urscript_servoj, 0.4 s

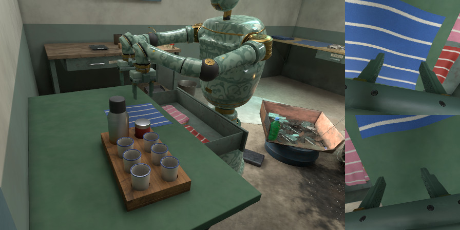R joints 90 21 -75 72 118 -119 0, 597 -126 897, 0 1 -100, 100 1 0, 69. L joints 86 8 -66 65 112 -128 7, 596 58 894, -1 0 -100, -100 -1 1, 68. Torso joints 251. Base. Camera 970 969 1297, -45 -77 -45, -87 48 6
servoj([1.5736, 0.3646, -1.3044, 1.2638, 2.0529, -2.0847, -0.0086]) # right
rq_move(95) # right
servoj([1.4946, 0.1453, -1.1467, 1.1287, 1.9633, -2.2381, 0.1198]) # left
rq_move(96) # left
set_torso([0.251])
set_base([0.000, 0.000, 0.0000])

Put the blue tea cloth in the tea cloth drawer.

servoj([1.5723, 0.3665, -1.3031, 1.2630, 2.0523, -2.0839, -0.0118]) # right
servoj([1.4954, 0.1411, -1.1471, 1.1232, 1.9620, -2.2380, 0.1187]) # left
set_base([0.000, 0.092, -0.0024])
